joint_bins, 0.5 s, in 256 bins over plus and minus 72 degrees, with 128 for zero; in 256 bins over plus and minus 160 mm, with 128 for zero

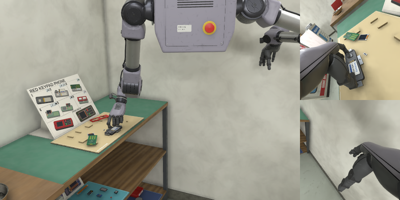R joints -13 72 124 45 -58 38, 457 -444 345, 0 0 -100, 100 0 0, 96, tips 15 -12 123, 26 105 124, 5 106 125, -16 106 122, -40 102 103. L joints 14 7 60 -6 -109 162, 341 393 27, 0 3 -100, 97 -26 -1, 31, tips 16 -15 109, 24 -78 110, 5 -43 73, -11 -40 65, -27 -37 59. Torso joints 675. Base. Camera -1131 97 648, 95 6 -30, 6 -100 -2

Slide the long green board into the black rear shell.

129 127 128 128 127 127 255 128 128 128 128 128 128 128 128 128 128 128 128 128 128 128 94 134 165 112 141 85 76 128 128 128 128 128 128 128 128 129 128 128 129 128 128 128 128 128 128 128
